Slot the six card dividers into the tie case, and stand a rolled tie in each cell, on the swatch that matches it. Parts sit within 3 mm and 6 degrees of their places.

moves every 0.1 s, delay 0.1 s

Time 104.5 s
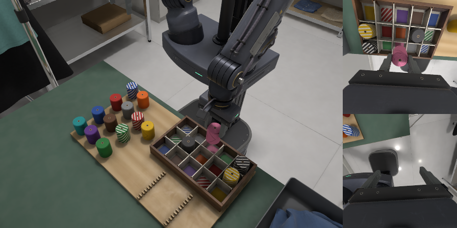C549 R449632507500600500434500575110e501550561 L533663372500600500428500570044e574551411

hold
L501505501
L501512501
L501521501
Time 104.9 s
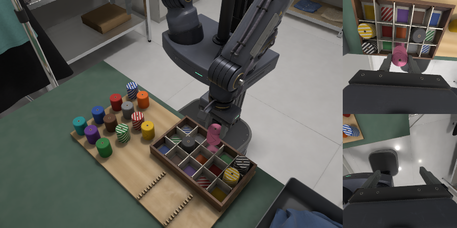C549 R449632507500600500434500575110e501550561 L533664372500600500428500570044e573551411

L500527501
L500526501
L501521500
L501514500
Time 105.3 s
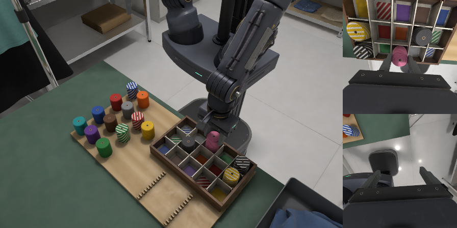C549 R449632507500600500434500575110e501550561 L533676372500600500428500570044e567555404

L501509501500500500513
hold
hold
L500500500
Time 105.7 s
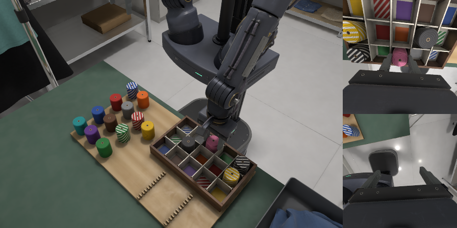C549 R449632507500600500434500575110e501550561 L533679372500600500428500570044e565556403

hold
hold
hold
hold
L501492501
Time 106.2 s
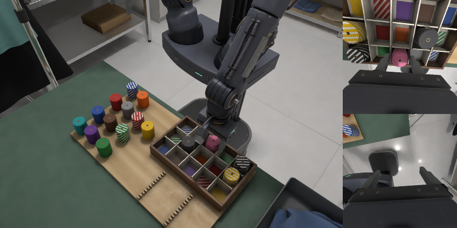C549 R449632507500600500434500575110e501550561 L533679372500600500428500570057e565556402

L500485501
L493481503500498500500
L484481506500495500500
L470485510500489500500
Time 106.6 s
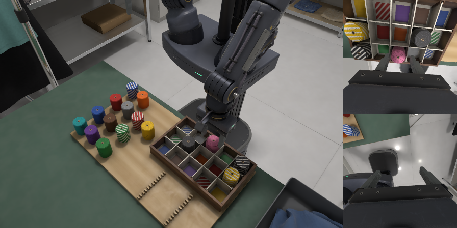C549 R449632507500600500434500575110e501550561 L529672373500600500426500567057e567554406

L458491514500485500500
L450496516500483500500
L449498517500482500500
L449499517500482501500
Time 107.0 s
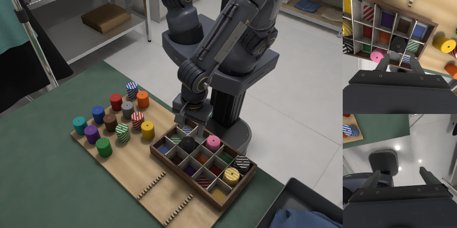C549 R449632507500600500434500575110e501550561 L509670380501600500412501547057e555554408

L449500516500482501500
L450501515500483500500
L453502515500484500500
L462505513500486501500
